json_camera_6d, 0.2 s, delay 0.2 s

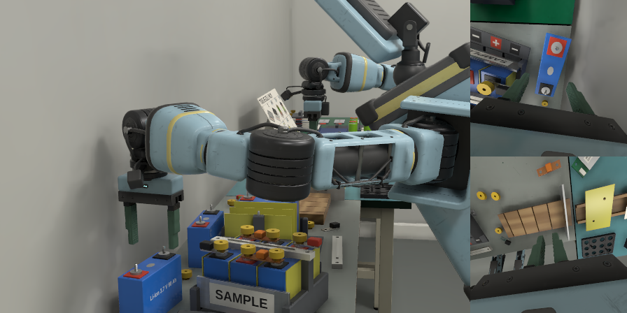R 229 -45 1907, 2 98 18, 20 -18 96, 16. L -151 153 1204, 2 98 18, -92 -5 38, 74. Base. Camera 511, -2 -98 -18
{"right": {"position": [0.229, -0.045, 1.907], "rotation": [-0.980, -0.021, 0.198, 0.199, -0.182, 0.963], "gripper": 0.016}, "left": {"position": [-0.151, 0.153, 1.204], "rotation": [-0.387, 0.177, -0.905, -0.922, -0.050, 0.384], "gripper": 0.074}, "base": [0.000, 0.000, 0.000]}

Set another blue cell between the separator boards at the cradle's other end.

{"right": {"position": [0.228, -0.046, 1.907], "rotation": [-0.980, -0.022, 0.198, 0.199, -0.182, 0.963], "gripper": 0.016}, "left": {"position": [-0.152, 0.160, 1.205], "rotation": [-0.386, 0.175, -0.906, -0.922, -0.052, 0.383], "gripper": 0.074}, "base": [0.000, 0.000, 0.000]}
